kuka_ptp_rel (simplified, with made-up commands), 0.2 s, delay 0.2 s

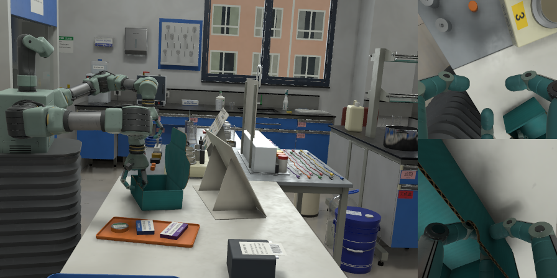R joints 95 23 -106 113 -118 89 118, 424 -62 891, 0 0 -100, -59 81 0, 0, tips 0 -7 132, 10 5 132, -6 2 132. L joints 114 47 -107 99 -108 106 11, 501 271 1038, 0 0 -100, 100 -8 0, 52, tips 0 34 135, 29 -17 135, -29 -17 135. Torso joints 355. Base. Camera 278 -1675 1389, 25 95 -17, 97 -25 5

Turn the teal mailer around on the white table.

R: PTP_REL {A1 -0.18, A2 -0.14, A3 0.11, A4 -0.32, A5 -0.09, A6 0.08, A7 0.79}
R: GRIP(0.0)
L: PTP_REL {A1 0.03, A2 -0.01, A3 0.01, A4 0.07, A5 -0.01, A6 0.02, A7 0.07}
L: GRIP(51.6)
